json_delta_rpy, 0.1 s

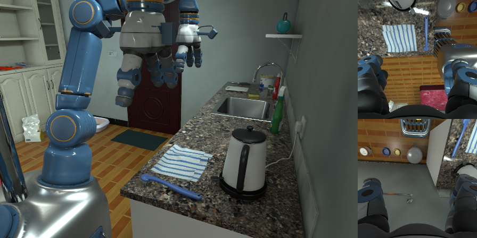R 376 44 465, 0 0 -100, 0 100 0, 115, tips 0 -72 116, 15 70 117, -15 70 117. L 326 391 459, 0 0 -100, 0 -100 0, 110, tips 0 67 117, 15 -65 118, -15 -65 118. Camera 571 -297 551, -34 87 -36, 93 37 2

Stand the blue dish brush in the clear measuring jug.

{"left": {"position": {"x": 1.9, "y": -3.0, "z": -16.2}, "grip": 0.79, "thumb": {"thumb_x": 0.0, "thumb_y": -2.6, "thumb_z": -0.4}, "index": {"index_x": 0.0, "index_y": 4.5, "index_z": -0.4}, "middle": {"middle_x": 0.0, "middle_y": 4.5, "middle_z": -0.4}}}
